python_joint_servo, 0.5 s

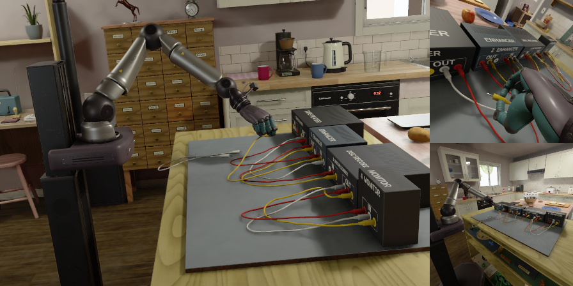R joints -42 50 -53 98 3 13 67, 650 -48 80, 27 -1 -96, 57 -80 17, 0, tips 18 35 106, 19 56 107, 7 45 63, -10 43 56, -22 42 51. Torso joints 706. Base. Camera 419 -1658 547, 2 96 -28, 100 -5 -8
arm.servo_j([-0.726, 0.865, -0.927, 1.715, 0.058, 0.222, 1.177])
arm.gripper.move(0.000)
arm.move_thumb(0.018, 0.035, 0.106)
arm.move_index(0.019, 0.056, 0.107)
arm.move_middle(0.007, 0.045, 0.063)
arm.move_ring(-0.010, 0.043, 0.056)
arm.move_little(-0.022, 0.042, 0.051)
torso.move(0.706)
base.move(0.000, 0.000, 0.000)

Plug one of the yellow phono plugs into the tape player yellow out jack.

arm.servo_j([-0.927, 1.305, -1.240, 1.368, 0.197, 0.691, 1.688])
arm.move_thumb(0.018, 0.041, 0.104)
arm.move_index(0.020, 0.050, 0.105)
arm.move_middle(0.007, 0.045, 0.062)
arm.move_ring(-0.011, 0.043, 0.055)
arm.move_little(-0.021, 0.041, 0.051)
